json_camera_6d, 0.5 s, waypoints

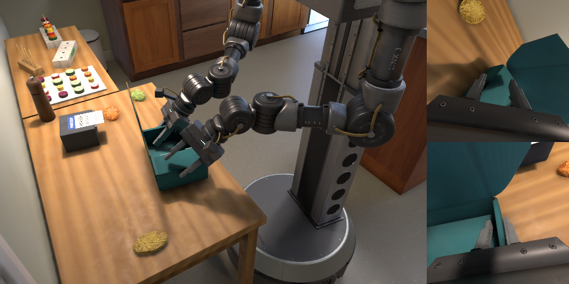R -180 -10 1066, -64 71 29, -35 -61 72, 25. L -96 59 890, -73 60 33, -65 -76 -3, 50. Base. Camera 707, -2 -76 -65
{"right": {"position": [-0.180, -0.010, 1.066], "rotation": [-0.689, -0.355, -0.633, -0.346, -0.606, 0.716], "gripper": 0.025}, "left": {"position": [-0.096, 0.059, 0.890], "rotation": [-0.233, 0.238, -0.943, -0.647, -0.761, -0.033], "gripper": 0.050}, "base": [0.000, 0.000, 0.000]}

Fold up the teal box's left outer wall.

{"right": {"position": [-0.181, -0.004, 1.071], "rotation": [-0.675, -0.373, -0.637, -0.343, -0.605, 0.718], "gripper": 0.025}, "left": {"position": [-0.100, 0.064, 0.896], "rotation": [-0.300, 0.131, -0.945, -0.635, -0.767, 0.095], "gripper": 0.049}, "base": [0.000, 0.000, 0.000]}
